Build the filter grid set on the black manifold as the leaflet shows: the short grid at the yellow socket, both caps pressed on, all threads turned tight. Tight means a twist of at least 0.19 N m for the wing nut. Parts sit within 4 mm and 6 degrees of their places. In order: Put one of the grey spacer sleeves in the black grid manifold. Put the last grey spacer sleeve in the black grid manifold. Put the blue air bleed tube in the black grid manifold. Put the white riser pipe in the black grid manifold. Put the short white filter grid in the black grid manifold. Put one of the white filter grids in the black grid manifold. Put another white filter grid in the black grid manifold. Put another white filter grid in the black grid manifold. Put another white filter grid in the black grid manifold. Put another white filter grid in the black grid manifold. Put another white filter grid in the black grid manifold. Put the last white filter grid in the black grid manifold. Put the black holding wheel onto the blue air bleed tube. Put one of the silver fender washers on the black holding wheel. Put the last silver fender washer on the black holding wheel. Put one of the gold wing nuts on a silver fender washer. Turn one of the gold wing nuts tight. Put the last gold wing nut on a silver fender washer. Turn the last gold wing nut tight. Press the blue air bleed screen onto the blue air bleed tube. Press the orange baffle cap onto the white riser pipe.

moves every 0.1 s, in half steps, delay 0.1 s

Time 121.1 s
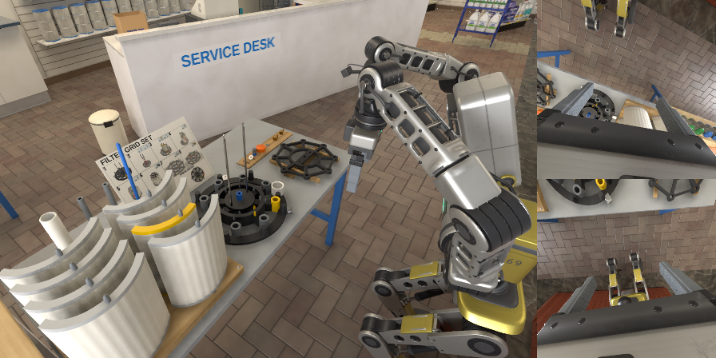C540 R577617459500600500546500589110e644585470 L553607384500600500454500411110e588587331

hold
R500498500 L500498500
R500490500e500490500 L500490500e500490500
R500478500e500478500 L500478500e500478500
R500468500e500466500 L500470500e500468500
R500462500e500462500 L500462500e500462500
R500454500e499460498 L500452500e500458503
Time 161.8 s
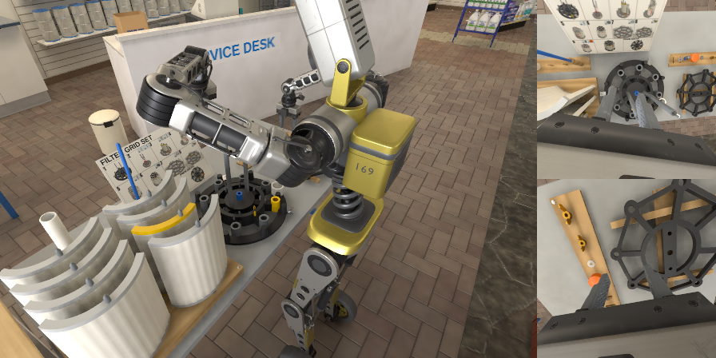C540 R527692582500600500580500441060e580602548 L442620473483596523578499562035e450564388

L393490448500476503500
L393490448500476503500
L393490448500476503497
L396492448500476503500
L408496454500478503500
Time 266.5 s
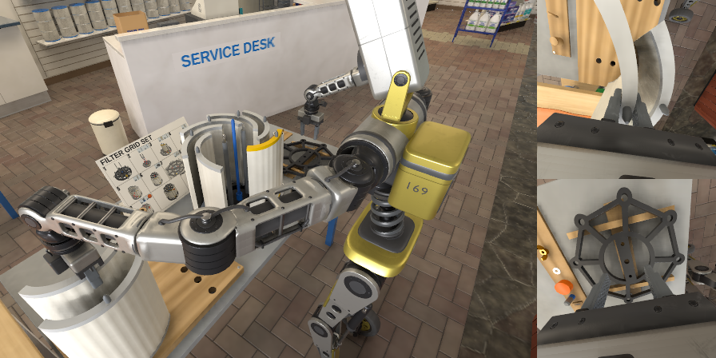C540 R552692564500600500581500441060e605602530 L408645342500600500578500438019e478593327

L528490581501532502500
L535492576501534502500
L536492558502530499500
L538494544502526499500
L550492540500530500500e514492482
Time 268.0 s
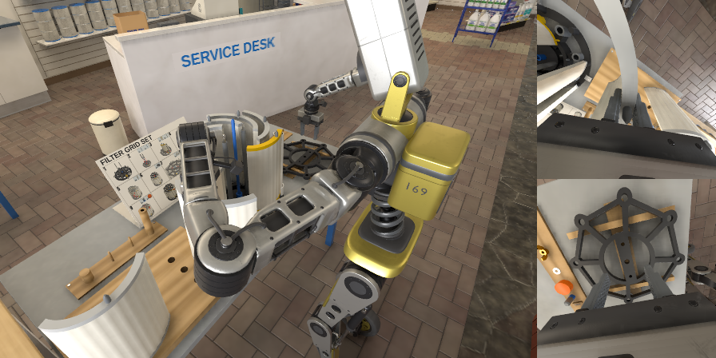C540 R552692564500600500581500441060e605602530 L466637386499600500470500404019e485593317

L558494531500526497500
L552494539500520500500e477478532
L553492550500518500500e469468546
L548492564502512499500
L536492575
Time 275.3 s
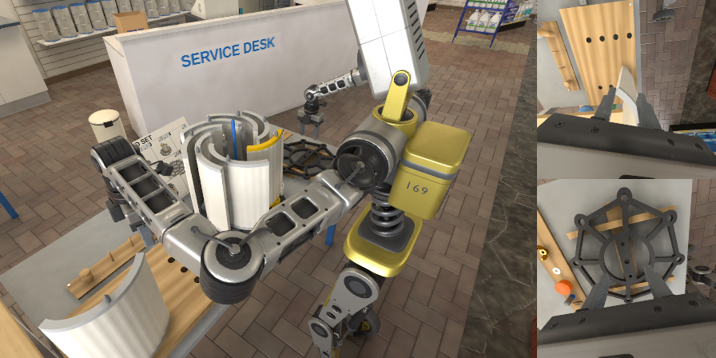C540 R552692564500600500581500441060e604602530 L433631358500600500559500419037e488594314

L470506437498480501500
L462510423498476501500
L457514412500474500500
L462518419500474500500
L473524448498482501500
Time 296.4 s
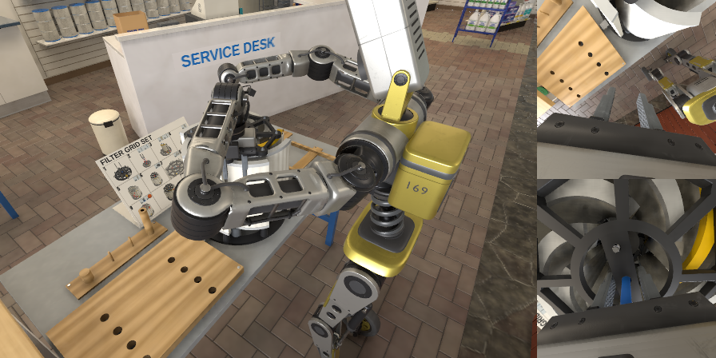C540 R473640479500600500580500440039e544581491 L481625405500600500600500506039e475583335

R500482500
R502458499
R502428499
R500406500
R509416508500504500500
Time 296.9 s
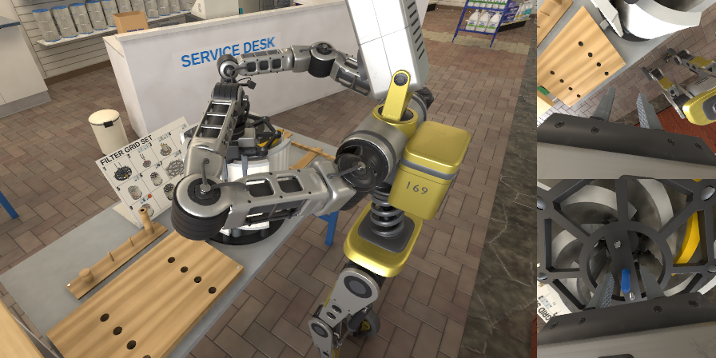C540 R473631479500600500580500440046e544577490 L481625405500600500600500506039e475583335

R523442520500510500500
R543468540500520500500
R558484554500528500500
R556494551499526498500
R543498538499520498500
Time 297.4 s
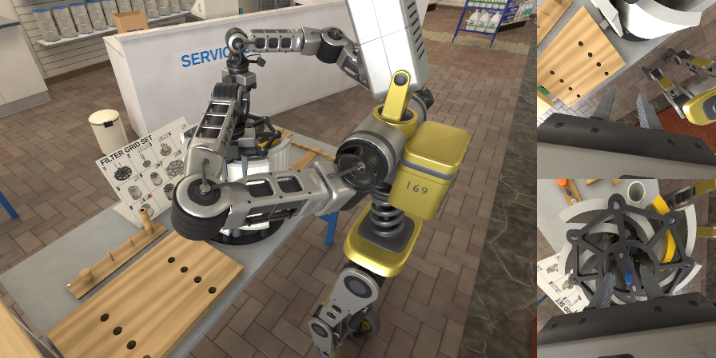C540 R481617487499600500571500429046e553568497 L481625405500600500600500506039e475583335

R546498538500522500500
R560498550500528500500e559482546
R575496564499534498500e574482549
R584496569499538498497e584488549
R588498571500540500500
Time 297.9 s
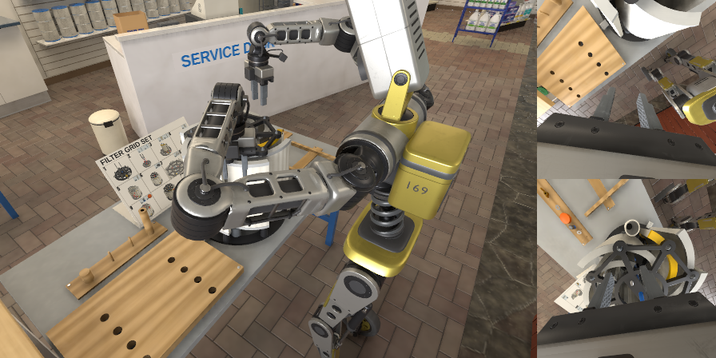C540 R497616501500600499550500414046e569564510 L481625405500600500600500506039e475583335

R591498572502542499500
R590498573500542497500
R590498573499540498500
R590498573499540498500
R590498573502540499500e584510515
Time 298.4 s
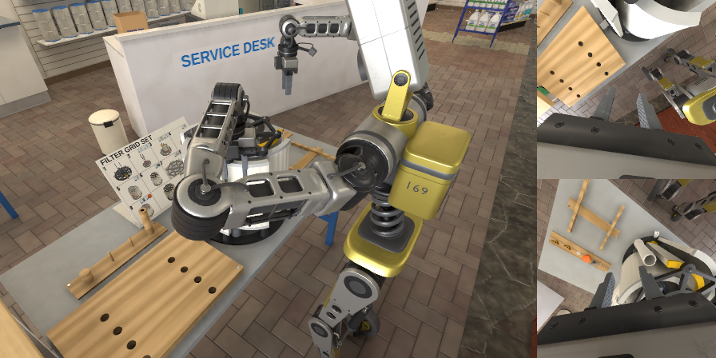C540 R522616521499600499513499401043e595565521 L481625405500600500600500506039e475583335

R586500568502538499500e576510508
R578498561499536498500
R566498555499530498500
R555500546502524499497
R546500538502522499497
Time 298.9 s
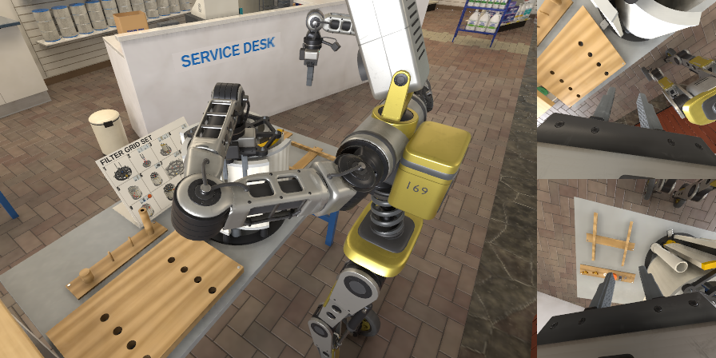C540 R545615539499600499478499403043e615569524 L481625405500600500600500506039e475583335

R544498535502520499500
R544498535502520499500
R544500535500520500500
R544500535499518498500
R542500533499518498500
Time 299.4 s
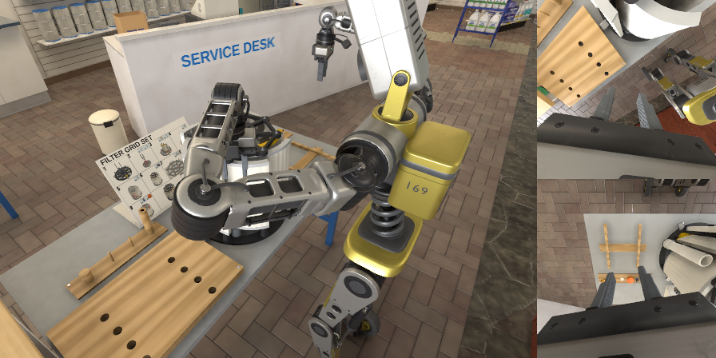C540 R558615549500600500459500409040e624574524 L481625405500600500600500506039e475583335

R542498536500520500500e522506496
R542498536500520500500
R540500533502518499500
R536500528502516499500
R523500518500510500500
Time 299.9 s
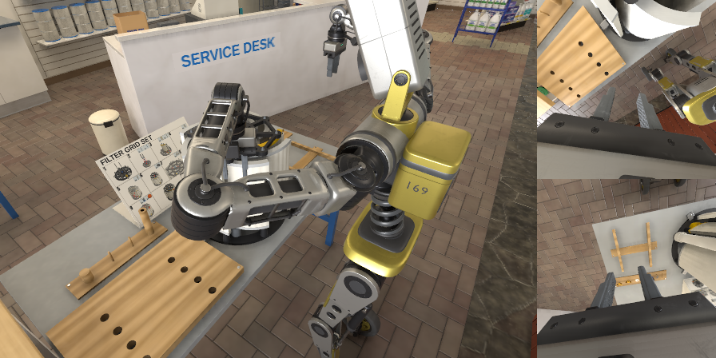C540 R568615557500600499444499417040e630577523 L481625405500600500600500506039e475583335

R508500507500504500500
hold
hold
R500500500
B500500502
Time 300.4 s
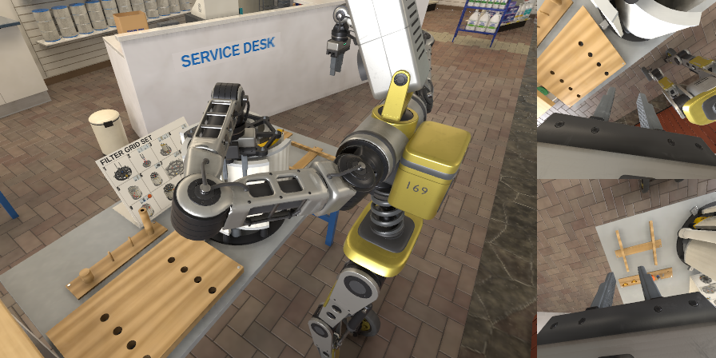C540 R572615561500600500439500421040e631578523 L481625405500600500600500506039e475583335

B500500507
B500500514
B500500521
B500500527
R499500498 L499500498 B500500532
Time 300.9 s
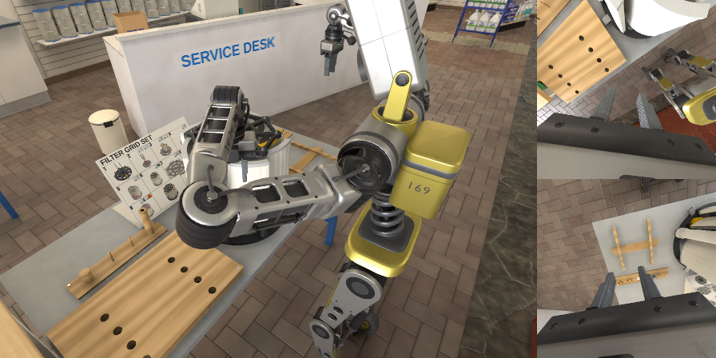C540 R566615560500600500442500418040e626578525 L481625401500600500600500510039e478583330

B500500537
B500500543
R498500501 B500500549
B500500554
R499500498 B500500558
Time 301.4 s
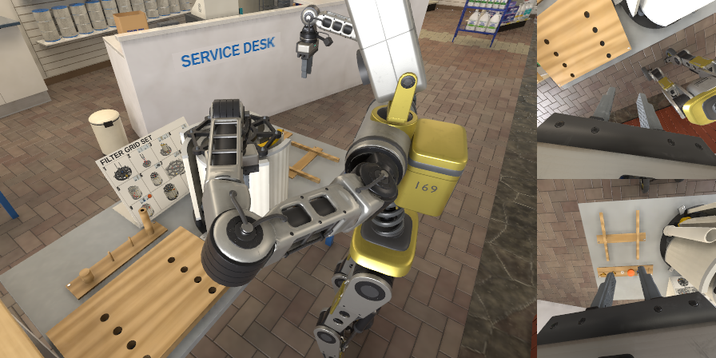C540 R539615555500600500457500410040e607578530 L482625383500600500596500527039e491583315

B500500562
L502500499 B500500566
B500500570
B500500573
B500500576
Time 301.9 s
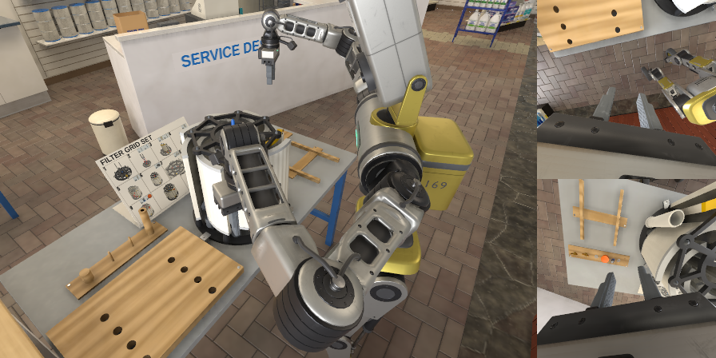C540 R502615538500600500482500402040e575578532 L491625358500600500586500550039e515583294

R499500498 B500500578
B500500580
B500500581
B500500582
B500500583
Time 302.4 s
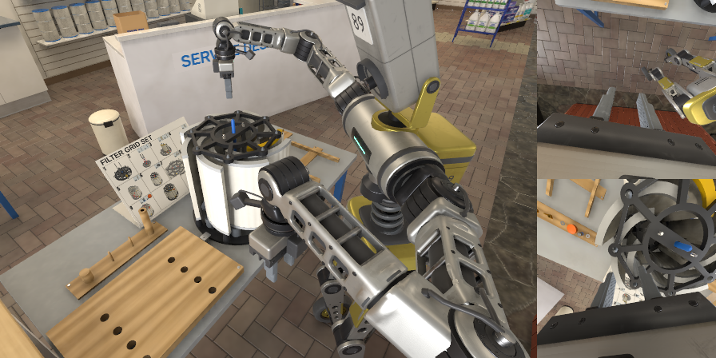C540 R465615506501600500512500401040e537578523 L509625332500600500567500574039e552583279

B500500583
R500498500 B500500582
B500500581
B500500580
B500500578
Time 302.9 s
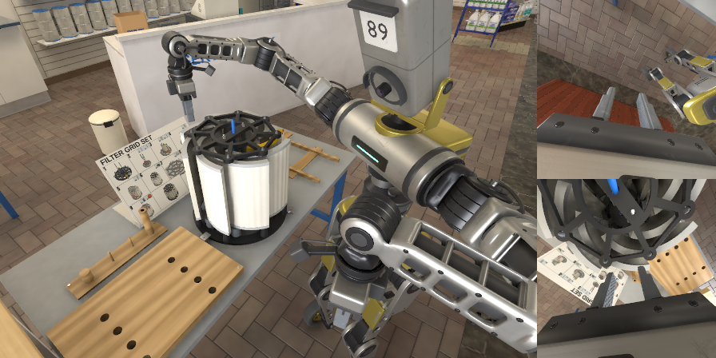C540 R438615463501600500543500410040e501577502 L536625312500600500540500592039e593583275

B500500576
B500500573
B500500569
B500500566
L500500500 B500500562
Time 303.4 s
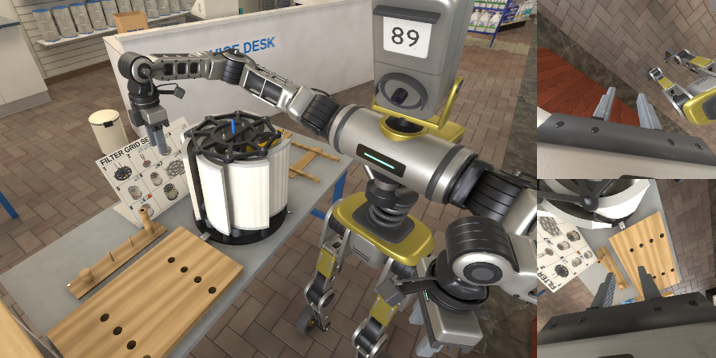C540 R427615420500600500567500425040e476577474 L564625302500600500513500599039e629583283

R498500501 B500500558
B500500553
B500500548
R501500502 B500500543
B500500537
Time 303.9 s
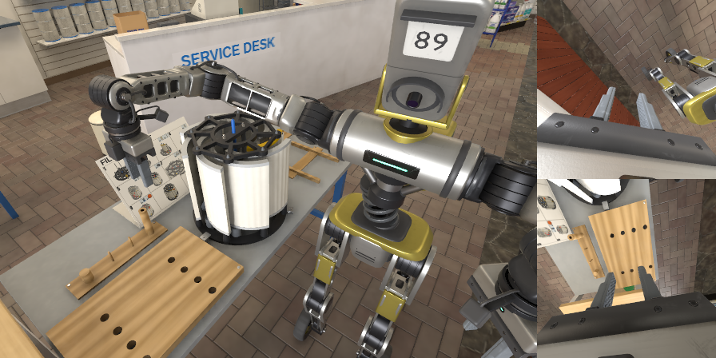C540 R427615387500600500581500441040e464577449 L585625300500600500492500600039e654583295

R500500503 B500500532
L497500500 B500500526
B500500520
B500500513
R500500503 B500500507
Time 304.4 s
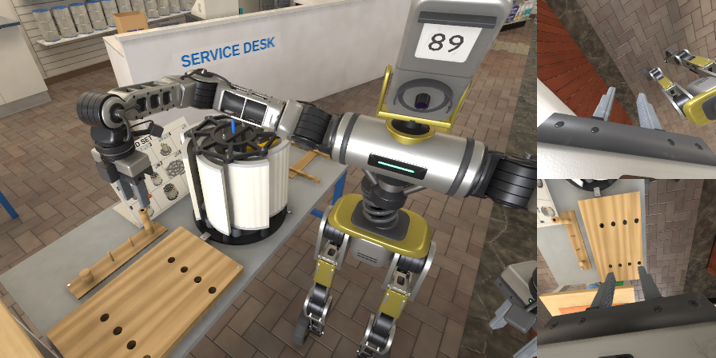C540 R430615371500600500586500450040e459578435 L596625301500600500481500598039e666583304

hold
hold
hold
hold
hold
B495500500
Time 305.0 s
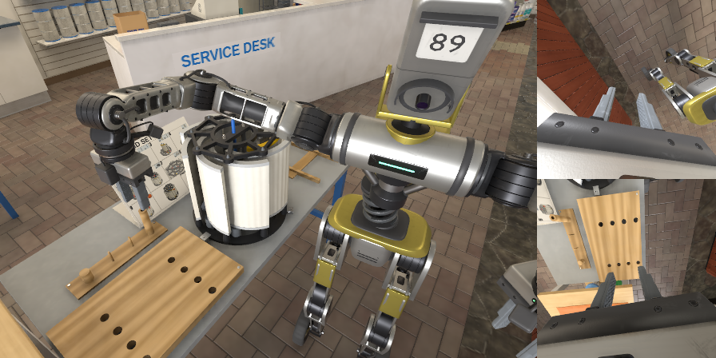C540 R430615370500600500587500450040e459578434 L597625301500600500481500598039e667583305

B486500499
B476500498
B466500498
B457500498
B450500497
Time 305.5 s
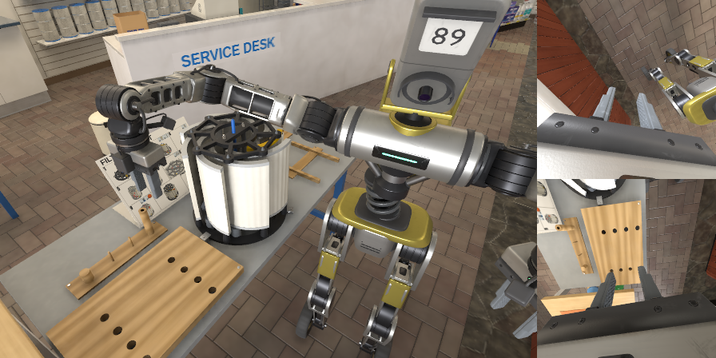C540 R436615382500600500587500450040e464578443 L602625311500600500481500598039e672583313

B444500496
B439500496
B436501496
B435501496
B435500496
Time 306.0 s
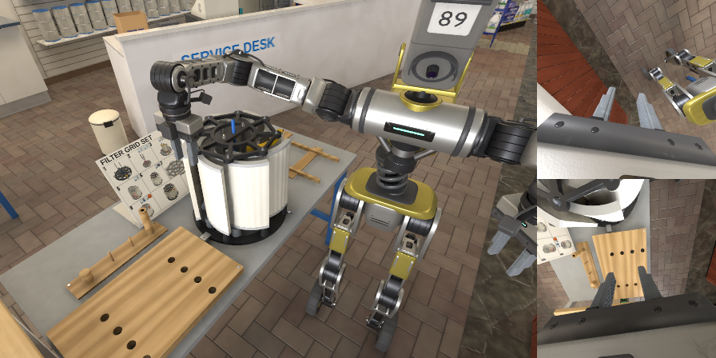C540 R452615413500600500586500449040e480578472 L617625340500600500483500598039e686583340

B436500496
B439500496
B445500496
B451500496
B459500497
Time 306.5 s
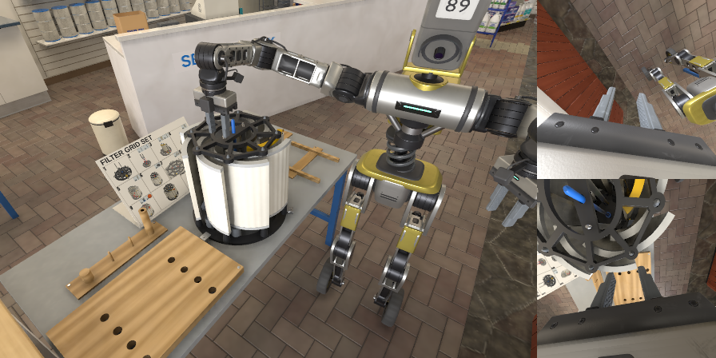C540 R467615442500600500585500447040e498578504 L631625367500600500484500599039e702583369

B468500498
B477500499
B487500499
B496500497
B500500488
